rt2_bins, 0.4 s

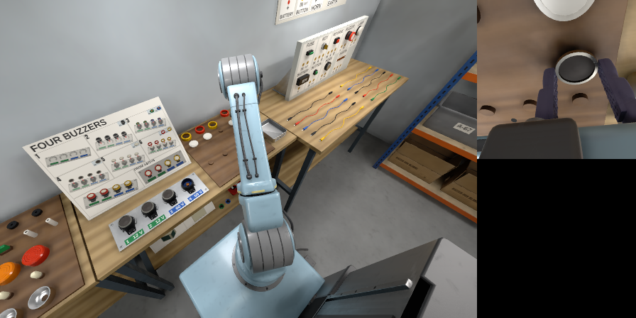R 547 -328 833, -1 1 -100, 0 -100 -1, 41. Base. Camera -2 135 1467, 49 -41 -77, -65 -76 0

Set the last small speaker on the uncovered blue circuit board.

0 127 130 140 128 128 128 130 128 128 128
